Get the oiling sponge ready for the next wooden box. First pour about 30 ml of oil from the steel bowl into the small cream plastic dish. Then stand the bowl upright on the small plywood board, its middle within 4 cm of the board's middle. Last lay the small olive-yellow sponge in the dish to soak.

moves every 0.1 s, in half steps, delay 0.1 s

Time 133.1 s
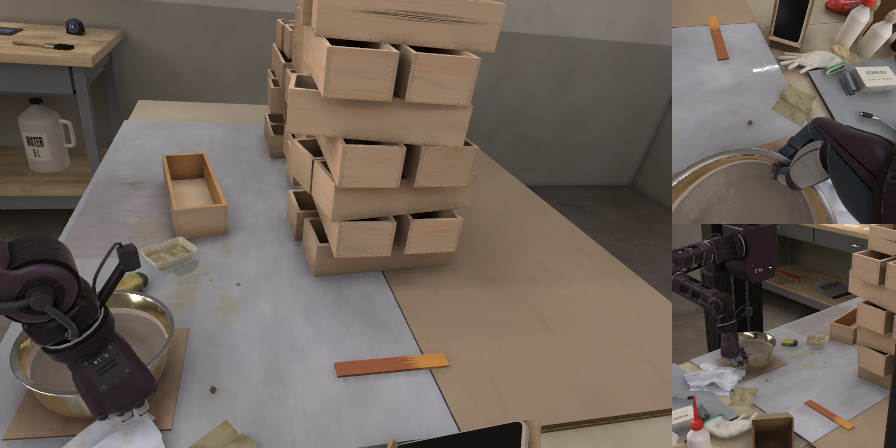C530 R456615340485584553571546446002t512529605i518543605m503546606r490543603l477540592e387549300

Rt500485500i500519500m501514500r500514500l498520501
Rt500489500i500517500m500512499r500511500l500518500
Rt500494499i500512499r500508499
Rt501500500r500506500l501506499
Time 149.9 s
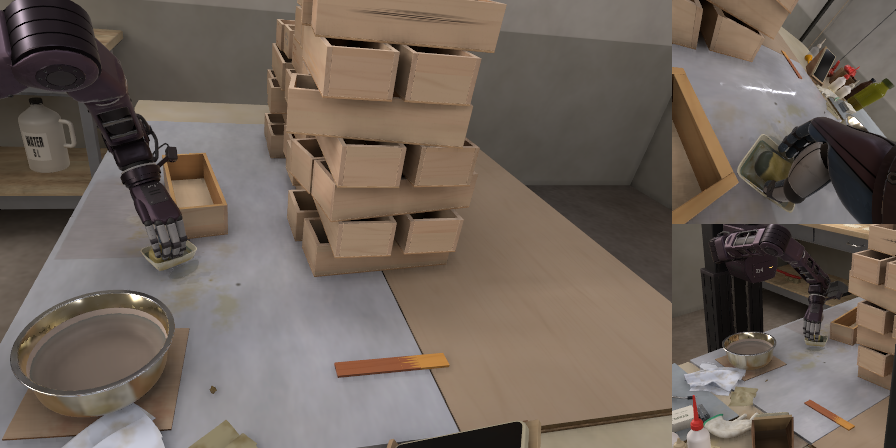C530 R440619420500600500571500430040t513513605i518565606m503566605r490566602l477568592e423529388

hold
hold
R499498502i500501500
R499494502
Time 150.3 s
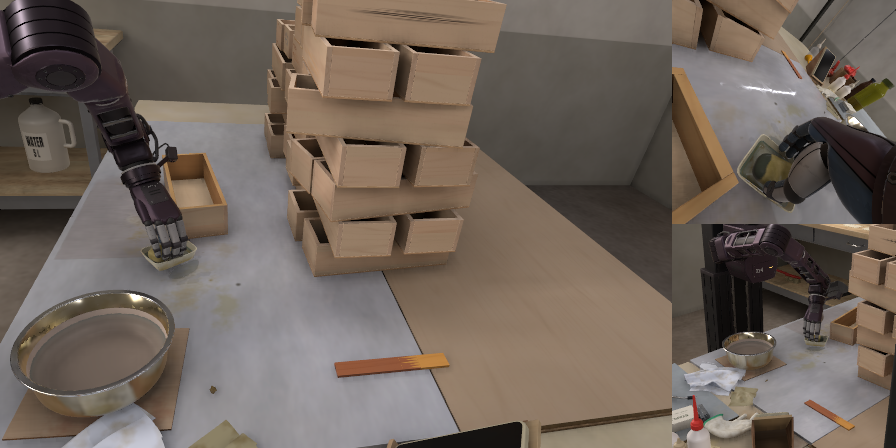C530 R440619420500600500571500430040t513513604i518566604m503566605r490566602l477568592e423529388

R498488501i500500501
R498482501t500501500e494482502
R498474501t500501500e489470505
R498462501i500499500e483458505
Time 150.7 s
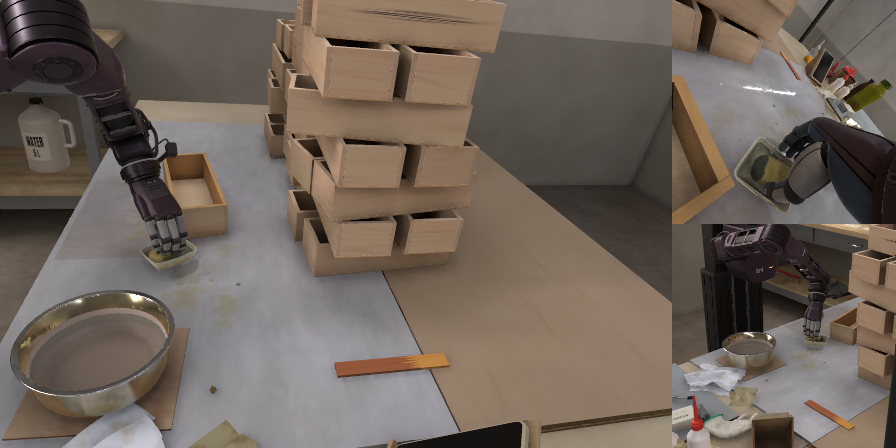C530 R440616421500600500571500430041t513512605i518567605m503566605r490566602l477568592e423527388

R499450498t500494500i500506500m500506500r500506500l500506500e482454495
R503440495t500485500i500514500m500515500r500514500l500512498
R508432491r500513500
R511428488e474442481
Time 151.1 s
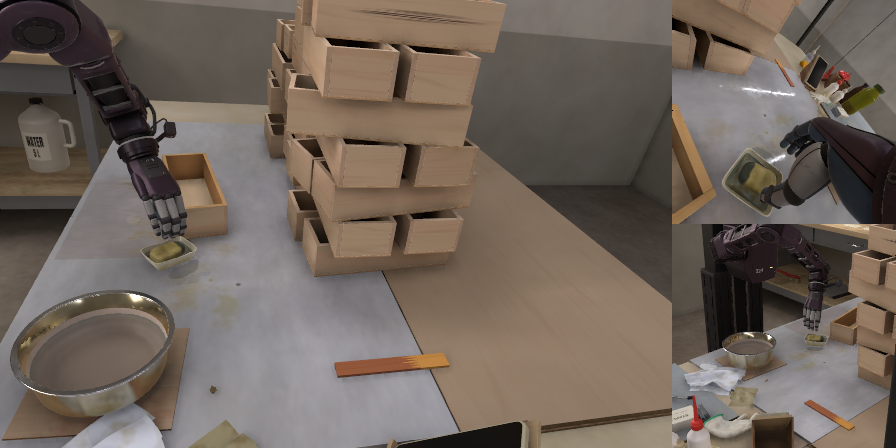C530 R440605420500600500571500430061t513503605i518576606m503576605r490576602l477577591e419518386

R511430488r500503500l500503499e468440484
R508442491e477456484
R507458494
R503478497
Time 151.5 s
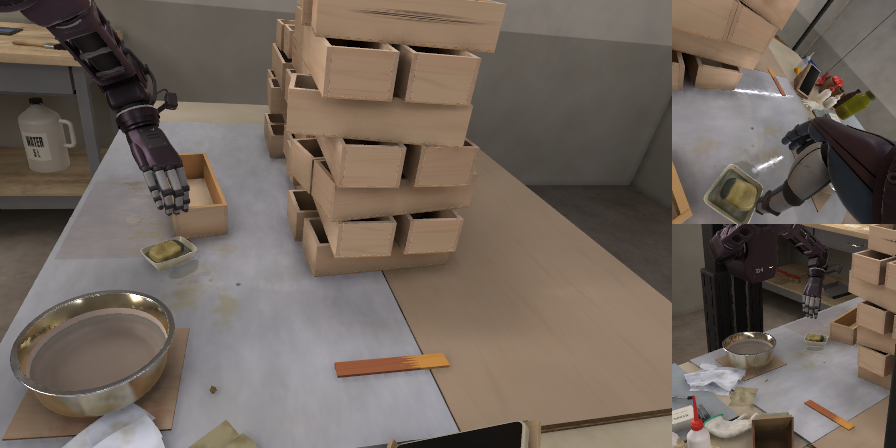C530 R443591417500600500572500430070t513498605i518580606m503581605r490581602l477581589e414507382

hold
hold
hold
hold
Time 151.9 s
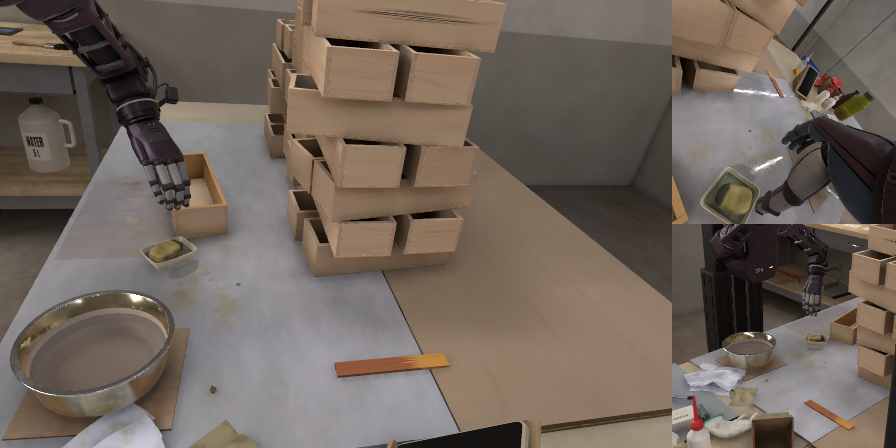C530 R443590417500600500571500430070t513498605i518580606m503581605r490581602l477581589e413506381

hold
hold
hold
hold
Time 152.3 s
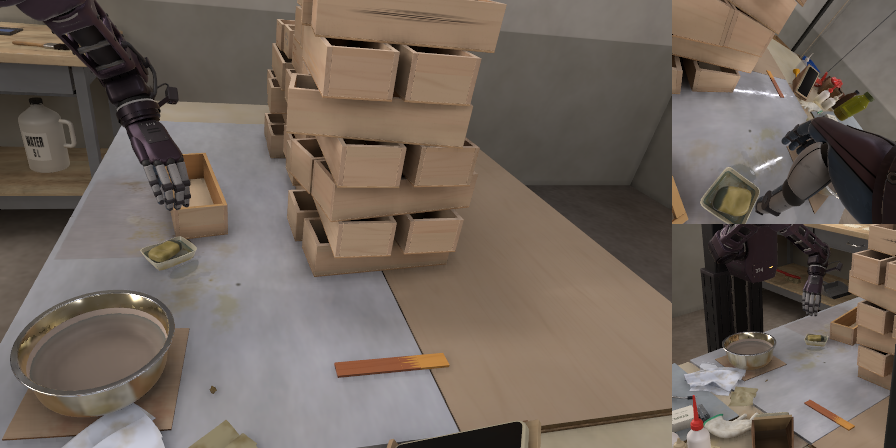C530 R443590417500600500571500430070t513498605i518580606m503581605r490581602l477581589e413506381

hold
hold
hold
hold
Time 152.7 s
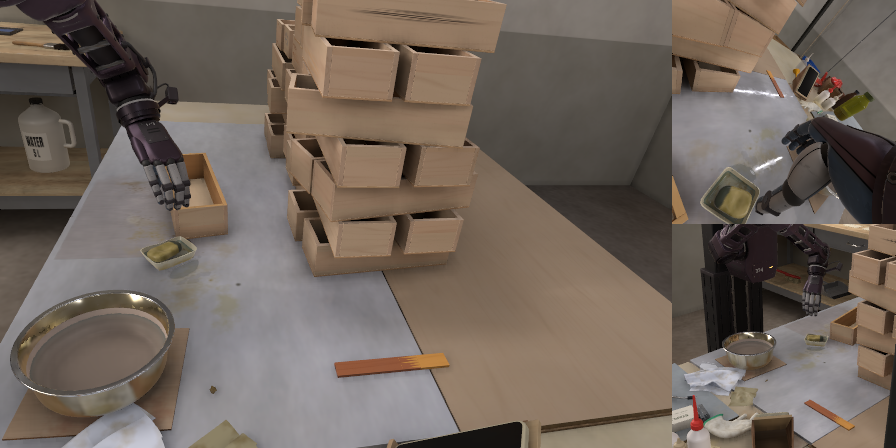C530 R443590417500600500571500430070t513498605i518580606m503581605r490581602l477581589e413506381

hold
hold
hold
hold
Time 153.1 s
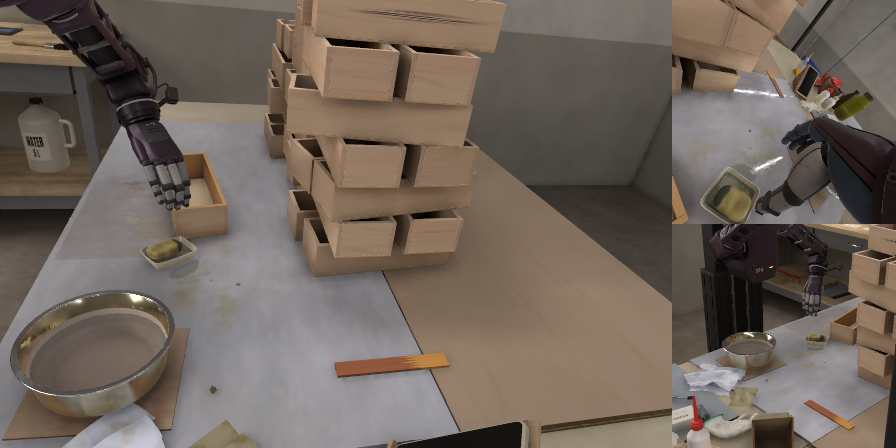C530 R443590417500600500571500430070t513498605i518580606m503581605r490581602l477581589e413506381

hold
hold
hold
hold
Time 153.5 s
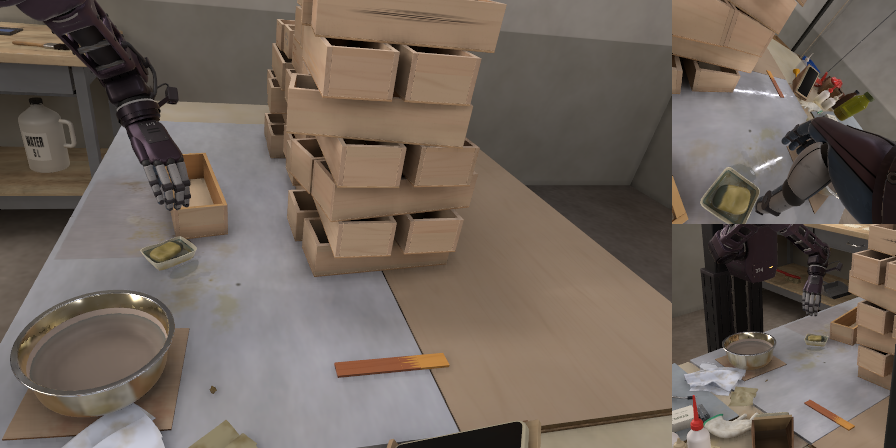C530 R443590417500600500571500430070t513498605i518580606m503581605r490581602l477581589e413506381

hold
hold
hold
hold
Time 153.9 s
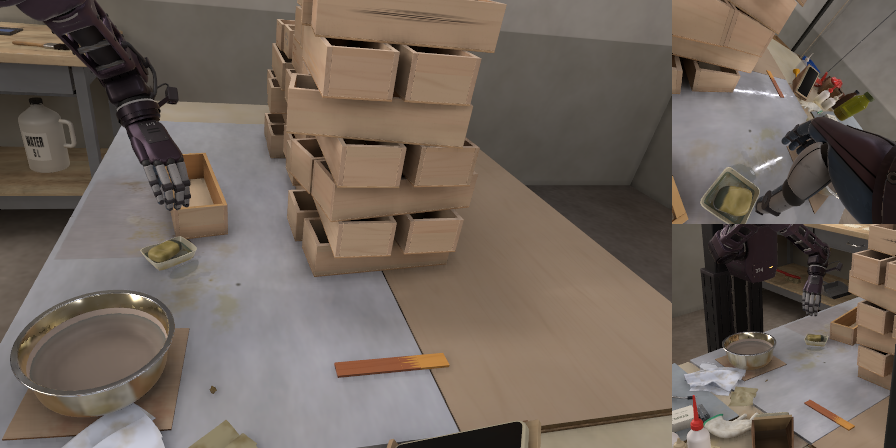C530 R443590417500600500571500430070t513498605i518580606m503581605r490581602l477581589e413506381

hold
hold
hold
hold
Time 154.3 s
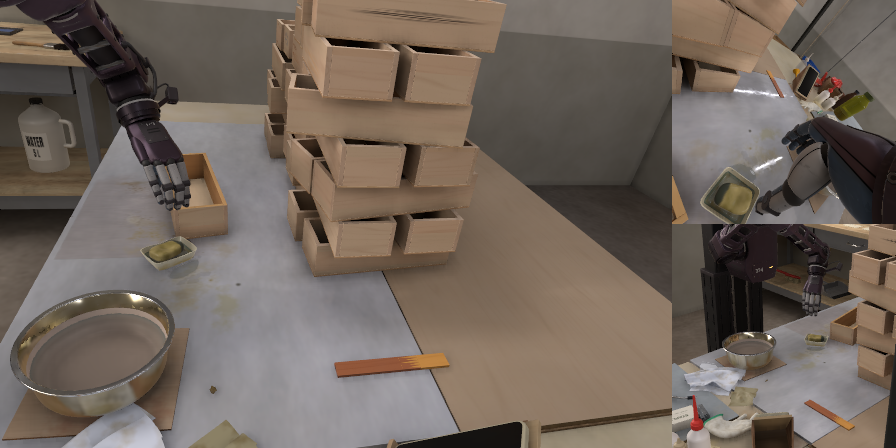C530 R443590417500600500571500430070t513498605i518580606m503581605r490581602l477581589e413506381

hold
hold
hold
hold
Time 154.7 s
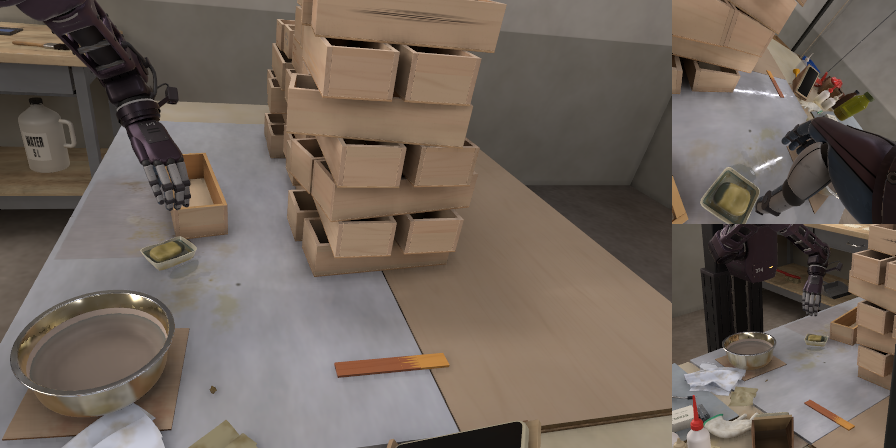C530 R443590417500600500571500430070t513498605i518580606m503581605r490581602l477581589e413506381

hold
hold
hold
hold
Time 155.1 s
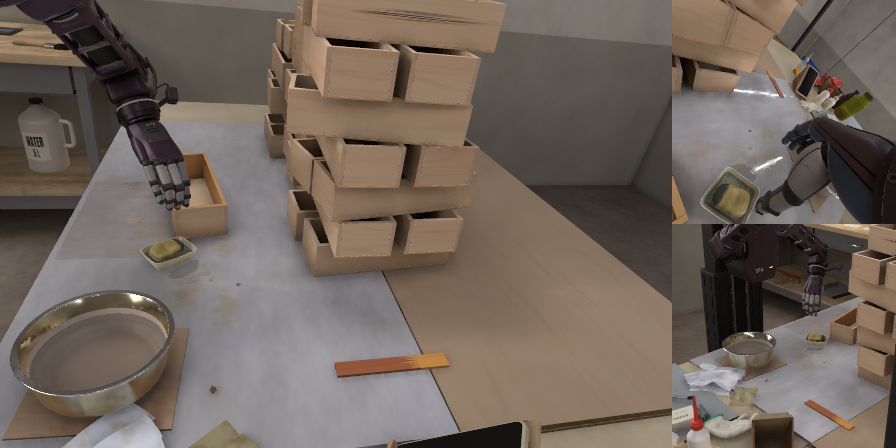C530 R443590417500600500571500430070t513498605i518580606m503581605r490581602l477581589e413506381

hold
hold
hold
hold
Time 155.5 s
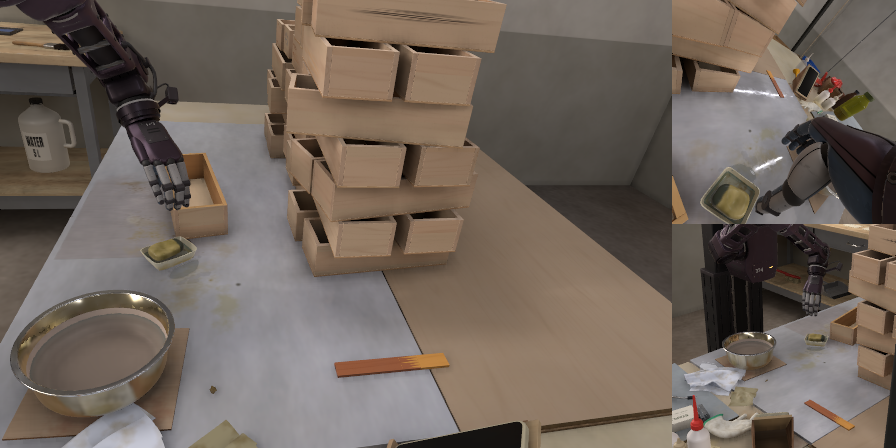C530 R443590417500600500571500430070t513498605i518580606m503581605r490581602l477581589e413506381

hold
hold
hold
hold
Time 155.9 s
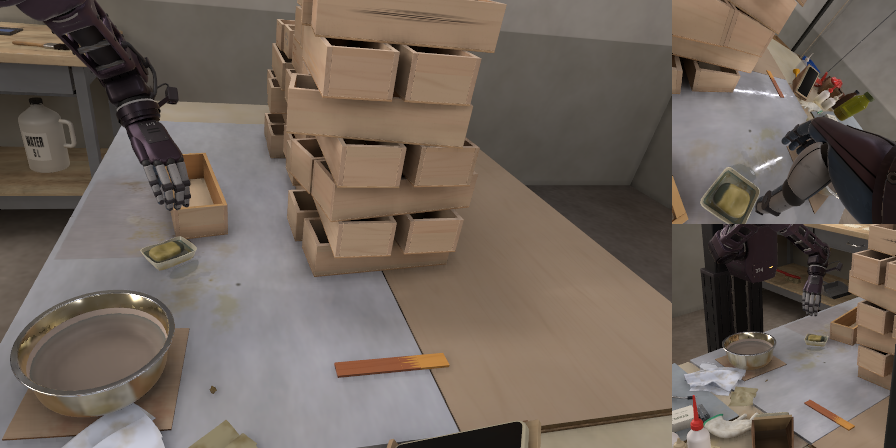C530 R443590417500600500571500430070t513498605i518580606m503581605r490581602l477581589e413506381

hold
hold
hold
hold
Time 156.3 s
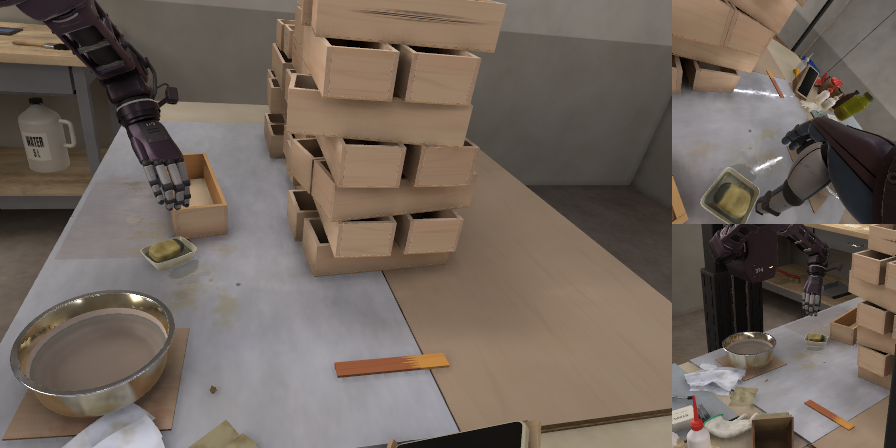C530 R443590417500600500571500430070t513498605i518580606m503581605r490581602l477581589e413506381

hold
hold
hold
hold
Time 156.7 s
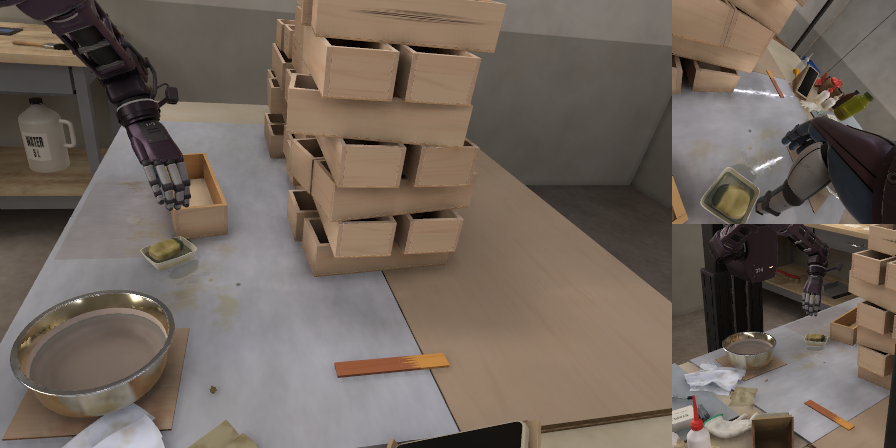C530 R443590417500600500571500430070t513498605i518580606m503581605r490581602l477581589e413506381

hold
hold
hold
hold
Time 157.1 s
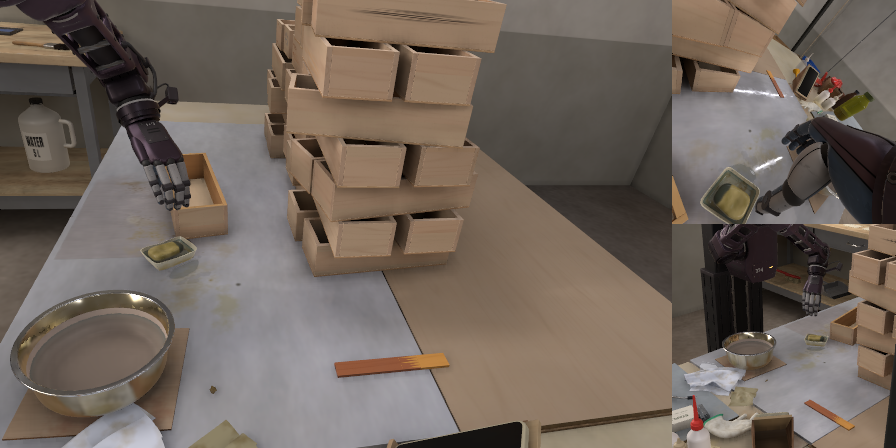C530 R443590417500600500571500430070t513498605i518580606m503581605r490581602l477581589e413506381

hold
hold
hold
hold
